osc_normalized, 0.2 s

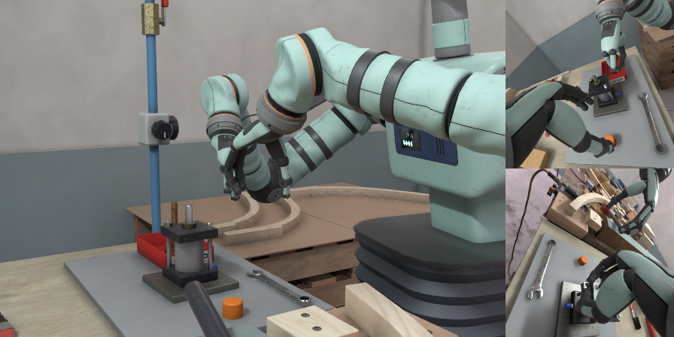R 448 -42 146, 0 0 -100, 25 97 0, 3, tips 14 27 90, 16 48 92, 5 38 53. L 457 131 200, -19 -17 -97, -66 75 0, 60, tips 12 -3 104, 20 -76 105, 5 -75 105. Base. Camera 705 865 346, -30 -94 -15, -95 31 0

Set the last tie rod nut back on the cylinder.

[0.073, 0.079, 0.016, 0.000, 0.003, 0.207, 0.99, 0.000, 0.000, 0.000, 0.000, 0.000, 0.000, 0.000, 0.000, 0.000, 0.000, 0.000, 0.000, 0.000, 0.000, 0.000, -0.49, 0.000, 0.000, 0.000, 0.000, 0.000, 0.000, 0.000, 0.000, 0.000, 0.000, 0.000, 0.000]
